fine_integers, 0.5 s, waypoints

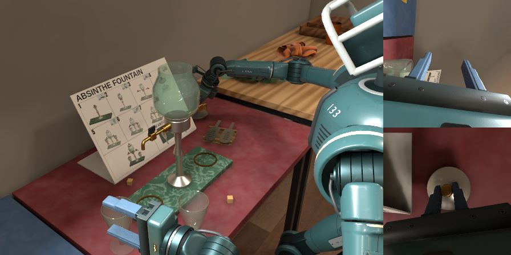R 634 -362 41, 43 0 -90, 0 -100 0, 22. L 465 463 239, 100 -9 1, -1 0 100, 62. Base. Camera 144 844 709, 34 -79 -51, -92 -38 -1
63394,-36216,4113,30599,49,6940,2239,46500,46340,23916,12456,11334,11487,6177,0,0,0

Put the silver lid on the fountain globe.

58943,-29573,17488,30657,8218,7085,94,46499,46346,23914,12479,11318,11499,6177,-20,9,-2
